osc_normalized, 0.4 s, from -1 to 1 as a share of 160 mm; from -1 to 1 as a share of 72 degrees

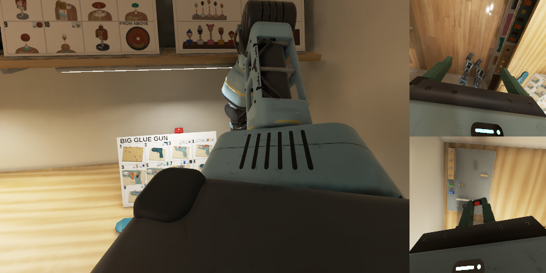R 108 -731 202, -24 -24 -94, -71 70 1, 19. L 456 252 430, 0 -1 -100, 41 -91 1, 110. Base. Head -70 34. Camera 71 -83 661, 28 -78 -55, -94 -34 0

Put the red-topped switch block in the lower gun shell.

[-0.117, 0.234, -0.154, 0.006, 0.002, 0.007, 0.74, 0.000, 0.000, 0.000, 0.000, 0.000, 0.000, -1.00, 0.000, 0.000, 0.000, 0.000, 0.000]
